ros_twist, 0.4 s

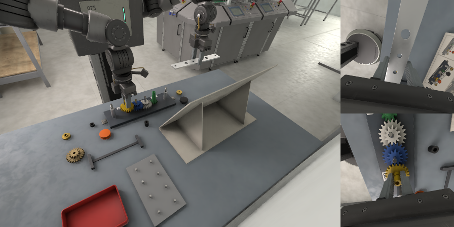R 479 -71 914, 0 -1 -100, 100 10 0, 17. L 427 327 997, 0 0 -100, 100 0 0, 39. Base. Camera 1010 -214 1401, -57 40 -71, 52 85 6

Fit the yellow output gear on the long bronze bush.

right_twist: {linear: {x: 0.000, y: 0.000, z: 0.000}, angular: {x: 0.00, y: 0.00, z: 0.00}}
right_gripper: {position: 0.035}
left_twist: {linear: {x: 0.000, y: 0.000, z: 0.000}, angular: {x: 0.00, y: 0.00, z: 0.00}}
left_gripper: {position: 0.029}
cmd_vel: {linear: {x: 0.000, y: 0.000}, angular: {z: 0.000}}
